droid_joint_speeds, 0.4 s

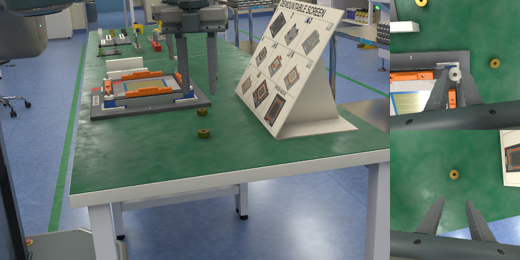R joints 90 76 -88 119 -89 92 -23, 477 -445 130, 0 0 -100, 91 -41 0, 46. L joints 89 35 -92 119 -92 88 -1, 515 130 98, 1 0 -100, 99 10 1, 25. Torso joints 660. Base. Camera 299 -1424 385, 15 93 -33, 98 -19 -7

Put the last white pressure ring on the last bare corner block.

[0.00, 0.00, 0.00, 0.00, 0.00, 0.00, 0.00, 0.64, -0.01, 0.00, 0.00, 0.01, -0.01, 0.00, 0.01, 1.00, 0.000, 0.000, 0.000, 0.000]
